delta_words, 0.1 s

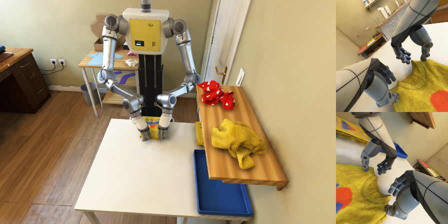R -119 876 770, 2 100 -3, 62 -3 -78, 33, tips 15 26 134, 24 75 135, 6 75 135, -11 75 131. L -8 876 786, -1 100 -3, 20 3 98, 32, tips 15 -27 134, 25 -75 135, 6 -75 135, -11 -75 131. Base. Camera 1697, 2 65 76, 100 -4 0

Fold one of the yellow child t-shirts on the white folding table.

R left 1 up 2 near 7 tipaway 0t500500500i500501500m500500500r500500500 L right 1 up 2 near 8 tipaway 0 close 1t500500500i500500500m500500500r500500500
